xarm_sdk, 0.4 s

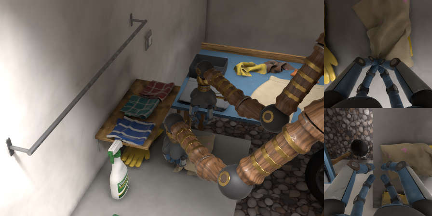R 604 -323 1002, 0 0 -100, 68 73 0, 32, tips 0 -26 178, 26 0 178, 0 26 178, -26 0 178. L 637 -55 958, -1 -27 -96, -78 -60 18, 0, tips 0 11 179, 13 0 178, 2 -6 176, -9 -1 178. Base. Camera 279 1205 2206, 26 -76 -59, -95 -32 -1
right.set_servo_cartesian([603.7, -322.6, 1002.0, 179.9, 0.1, 137.0])
right.set_gripper_position(138)
right.move_thumb(0.0, -25.8, 178.2)
right.move_index(25.6, -0.2, 177.9)
right.move_middle(0.3, 25.5, 178.1)
right.move_ring(-26.0, 0.1, 177.9)
left.set_servo_cartesian([637.3, -54.8, 957.7, 169.6, -12.1, -50.2])
left.set_gripper_position(0)
left.move_thumb(0.0, 10.6, 178.8)
left.move_index(13.3, -0.1, 178.3)
left.move_middle(2.4, -6.5, 175.8)
left.move_ring(-8.8, -1.3, 178.2)
base.move(0.0, 0.0, 0.0)

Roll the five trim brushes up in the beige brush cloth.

right.set_servo_cartesian([618.0, -285.9, 985.5, 180.1, 0.0, 142.6])
right.set_gripper_position(146)
right.move_thumb(0.0, -26.7, 179.3)
right.move_index(26.1, -0.2, 178.9)
right.move_middle(0.3, 26.5, 179.1)
right.move_ring(-26.4, 0.1, 178.9)
left.set_servo_cartesian([637.4, -54.8, 957.6, 169.6, -12.1, -50.2])
left.move_thumb(0.0, -13.5, 162.3)
left.move_index(-20.4, 0.0, 153.1)
left.move_middle(-0.2, 21.1, 154.3)
left.move_ring(23.8, 0.3, 153.0)
